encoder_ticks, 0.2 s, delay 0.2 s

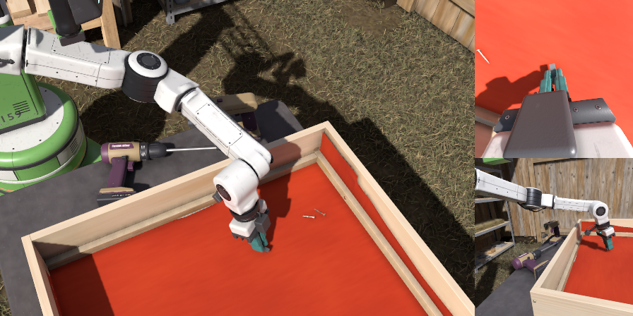R joints -74 72 89 53 -69 -61 -16, 841 452 53, 29 19 -94, 56 -83 0, 10. Torso joints 352. Camera 1314 104 1178, -52 30 -80, 45 89 4
1208,2862,3056,2653,1267,1358,1864,10,352

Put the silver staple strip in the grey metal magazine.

1070,2918,3058,2905,1294,1245,1685,7,352
